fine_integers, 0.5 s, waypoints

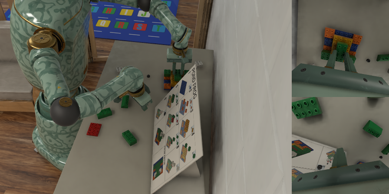R 486 -227 811, 20 19 -96, -71 71 0, 0. L 605 26 807, 0 -1 -100, -99 -11 0, 25. Base. Camera 633 -1115 1790, -11 69 -71, 99 16 0
48580,-22734,81088,-11037,26588,1540,0,60547,2644,80676,23415,-20897,91,2466,0,0,0

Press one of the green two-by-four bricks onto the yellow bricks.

52518,-10486,81128,-10312,23562,3218,0,60564,2606,80118,23412,-20900,86,0,-2,-4,-2
